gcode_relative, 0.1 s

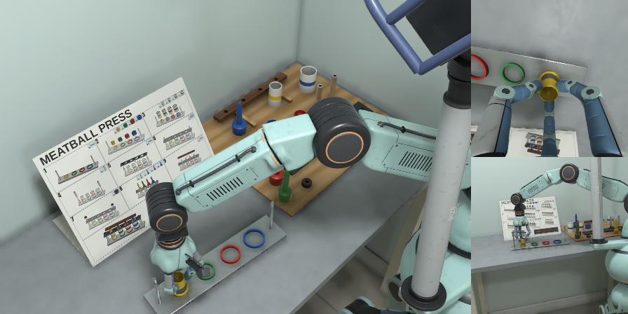R 222 612 61, 0 0 -100, 22 98 0, 26, tips 0 -22 146, 17 10 146, -18 10 146. Base. Camera -393 835 1128, 59 -36 -73, -53 -85 0

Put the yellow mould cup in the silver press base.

G91 G1 X0.0 Y0.0 Z0.0 A0.0 B0.0 C0.0 S10.9
